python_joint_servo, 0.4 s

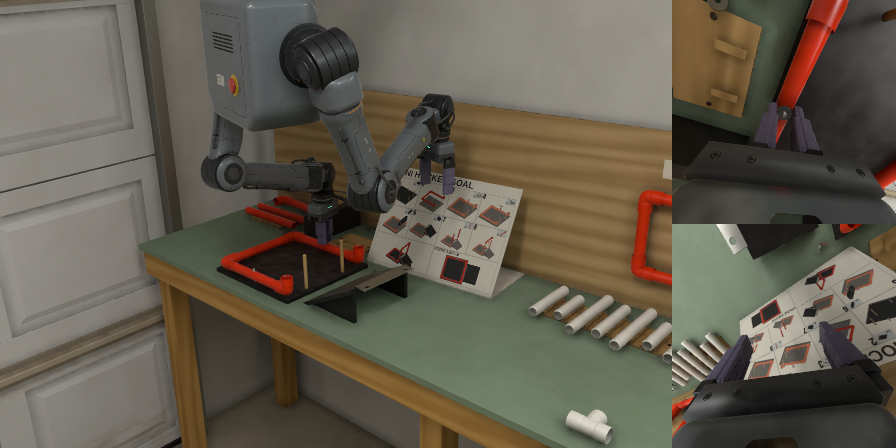R joints 18 -7 -30 96 8 -115 24, 463 -18 280, 0 0 -100, 0 100 0, 94. L joints -22 -9 10 104 26 -80 79, 274 301 56, 1 0 -100, -88 -47 0, 21. Torso joints 713. Base. Camera -586 -1528 873, 41 84 -36, 89 -45 -4
right.servo_j([0.313, -0.122, -0.528, 1.671, 0.131, -2.006, 0.419])
right.gripper.move(0.094)
left.servo_j([-0.379, -0.165, 0.182, 1.818, 0.456, -1.391, 1.377])
left.gripper.move(0.021)
torso.move(0.713)
base.move(0.000, 0.000, 0.000)

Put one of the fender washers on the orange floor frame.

left.servo_j([-0.379, -0.164, 0.182, 1.819, 0.456, -1.392, 1.377])
left.gripper.move(0.032)
